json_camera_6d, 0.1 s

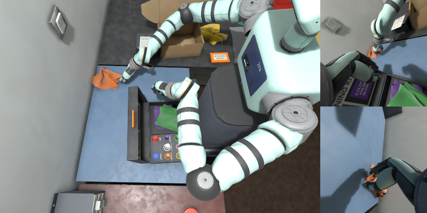R -197 -163 973, -42 6 91, -59 74 -32, 24, tips 13 21 105, 18 57 106, 3 58 106. L 2 -59 772, -9 34 94, 82 56 -12, 10, tips 13 -28 104, 18 -51 105, 4 -50 105. Base. Camera 870, 2 -39 -92
{"right": {"position": [-0.197, -0.163, 0.973], "rotation": [0.686, 0.674, 0.274, -0.595, 0.736, -0.323], "gripper": 0.024, "thumb": [0.013, 0.021, 0.105], "index": [0.018, 0.057, 0.106], "middle": [0.003, 0.058, 0.106]}, "left": {"position": [0.002, -0.059, 0.772], "rotation": [0.566, -0.757, 0.327, 0.819, 0.560, -0.121], "gripper": 0.010, "thumb": [0.013, -0.028, 0.104], "index": [0.018, -0.051, 0.105], "middle": [0.004, -0.050, 0.105]}, "base": [0.000, 0.000, 0.000]}

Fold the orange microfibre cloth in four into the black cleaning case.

{"right": {"position": [-0.200, -0.163, 0.975], "rotation": [0.686, 0.675, 0.274, -0.595, 0.736, -0.323], "gripper": 0.024, "thumb": [0.013, 0.021, 0.105], "index": [0.018, 0.057, 0.106], "middle": [0.003, 0.058, 0.106]}, "left": {"position": [0.002, -0.059, 0.772], "rotation": [0.566, -0.757, 0.328, 0.819, 0.561, -0.121], "gripper": 0.011, "thumb": [0.013, -0.027, 0.104], "index": [0.018, -0.051, 0.105], "middle": [0.004, -0.050, 0.105]}, "base": [0.000, 0.000, 0.000]}
